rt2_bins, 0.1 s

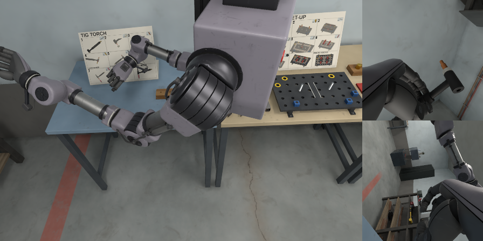R 597 -83 1056, 60 52 -61, -36 85 38, 8, tips 15 30 108, 22 63 110, 5 43 74, -11 40 66, -27 37 60. L 752 228 1403, 65 45 61, -66 73 17, 14, tips 16 -31 124, 22 -60 125, 5 -60 125, -12 -59 121, -30 -55 109. Base. Camera -70 531 1803, 29 -56 -78, -92 -38 -7

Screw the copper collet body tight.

0 126 127 121 126 129 126 230 128 128 128 128 128 128 128 128 128 128 128 128 128 128 128 122 110 135 141 115 114 255 128 128 128 128 128 128 128 128 128 128 128 128 128 128 128 128 128 128
